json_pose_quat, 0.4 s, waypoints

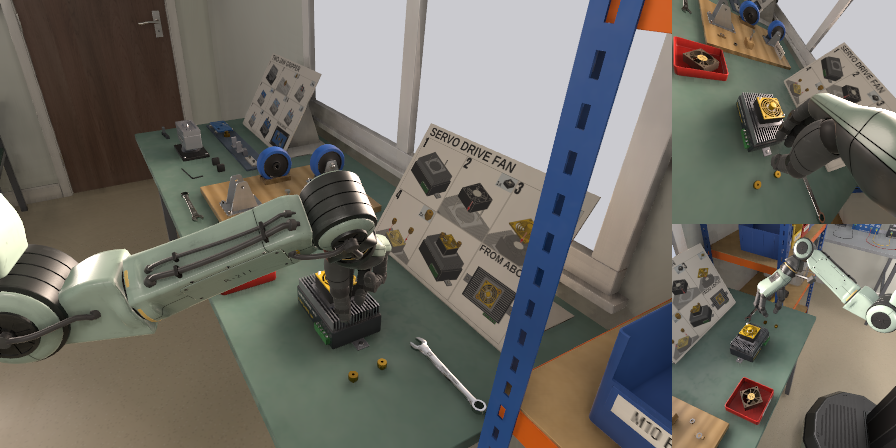R 565 -146 125, 0 0 -100, 85 53 0, 24, tips 20 35 149, 31 77 150, 8 77 150, -13 48 80. Camera 185 -560 592, 56 66 -50, 76 -65 0
{"arm": {"position": [0.565, -0.146, 0.125], "rotation": [0.000, 0.486, 0.874, 0.002], "gripper": 0.024, "thumb": [0.020, 0.035, 0.149], "index": [0.031, 0.077, 0.150], "middle": [0.008, 0.077, 0.150], "ring": [-0.013, 0.048, 0.080]}}

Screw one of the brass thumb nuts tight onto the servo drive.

{"arm": {"position": [0.545, -0.181, 0.094], "rotation": [-0.001, 0.370, 0.929, 0.001], "middle": [0.009, 0.077, 0.150]}}
